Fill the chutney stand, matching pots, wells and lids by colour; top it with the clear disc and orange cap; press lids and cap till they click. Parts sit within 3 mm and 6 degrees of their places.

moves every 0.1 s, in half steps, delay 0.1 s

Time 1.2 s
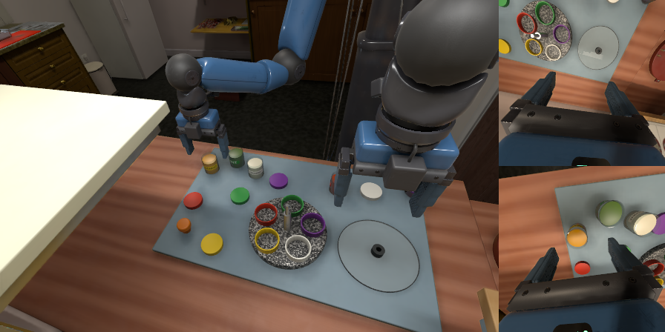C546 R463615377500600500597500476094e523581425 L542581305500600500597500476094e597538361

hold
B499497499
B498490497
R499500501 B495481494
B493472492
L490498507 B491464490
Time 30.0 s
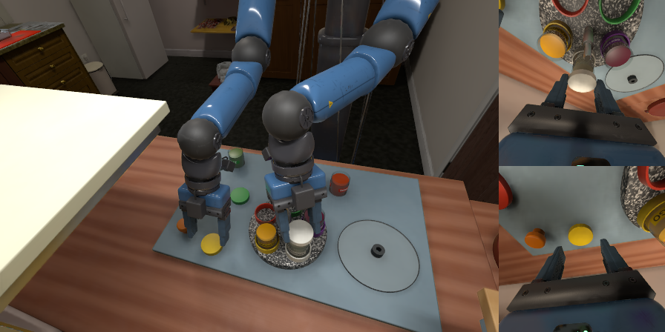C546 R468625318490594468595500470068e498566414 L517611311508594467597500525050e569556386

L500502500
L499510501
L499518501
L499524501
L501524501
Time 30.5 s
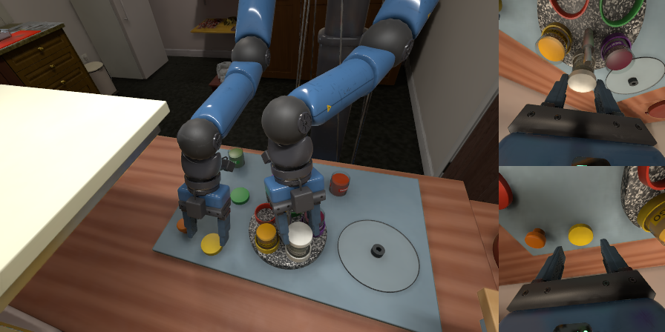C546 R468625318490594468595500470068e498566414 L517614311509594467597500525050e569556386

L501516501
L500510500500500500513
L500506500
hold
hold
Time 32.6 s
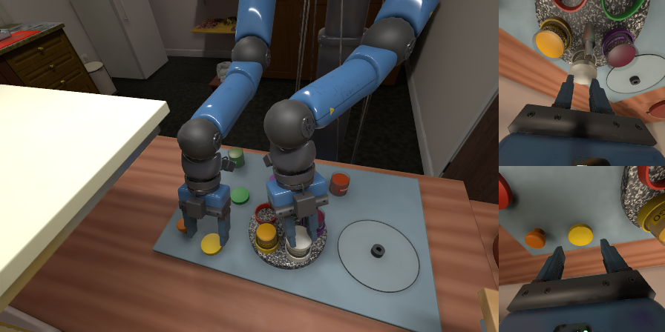C546 R468625318490594468595500470068e498566413 L518614309508594467597500525031e569555385

L499518501
L500522500
L501532501
L500540500
L500548500
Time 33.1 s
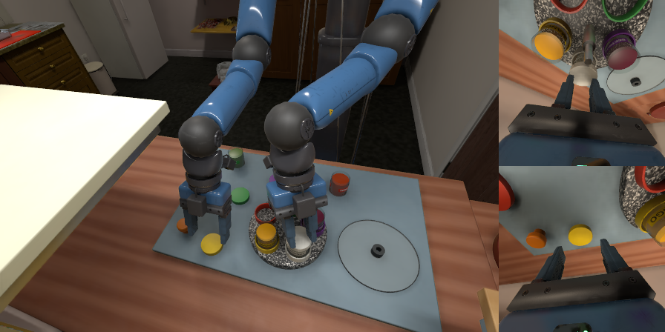C546 R468624319490594467596500470068e498566413 L518615309508594466597501525031e568554385

hold
L503550500503500500500
hold
hold
L500534500
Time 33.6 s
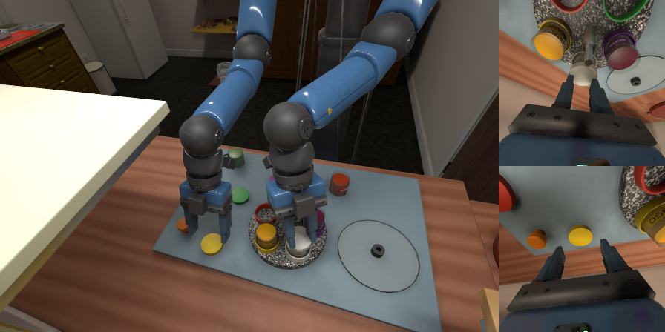C546 R468624319490594467595500470068e498566413 L517615309509593465597500525031e568554384

L500520500
L500506500
L500494500501500501532
L500492500
hold
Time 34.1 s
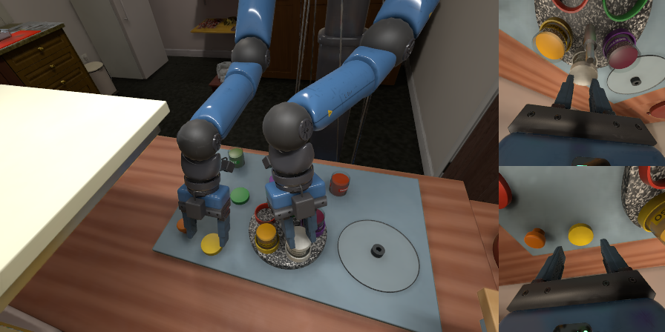C546 R468625318490594468595500470068e498567413 L517614309509594467597500525031e568555385

hold
hold
hold
hold
hold
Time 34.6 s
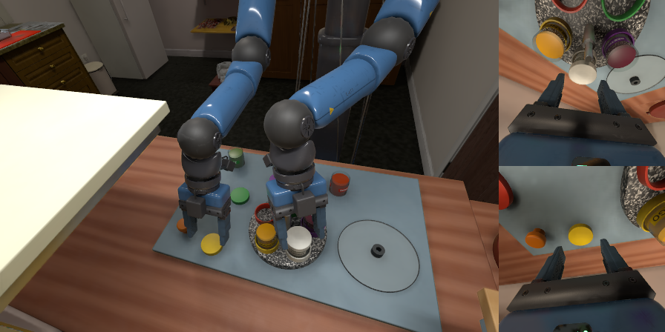C546 R468624318490594468595500470068e498566414 L518614309508594467597500525063e569555385

L500502503
L499514510
L498524514500500500477
L496518510
R500502500 L497508503
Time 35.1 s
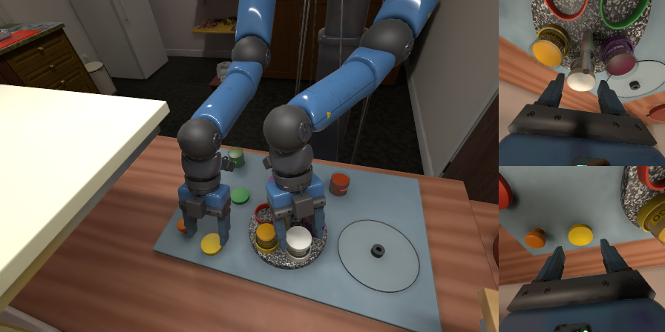C546 R468625318490594468595500470068e498566413 L517617311508594467597500525063e569556386

R500512500
R500522500
R500528500
R500532500
R500524500 L500492500
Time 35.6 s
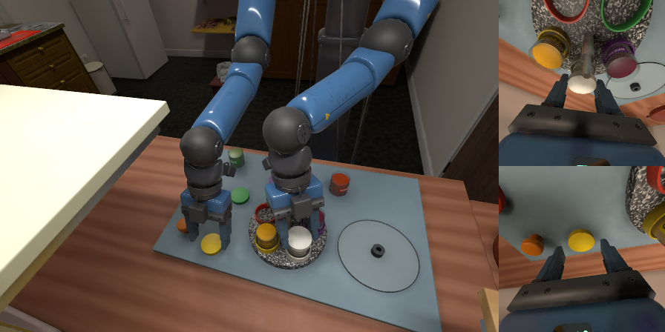C546 R468630318490594468595500470068e498566413 L517618311508594467597500525050e569556386

R500514500 L500488500
L501490501
hold
hold
L500498500
R500500500500500500473
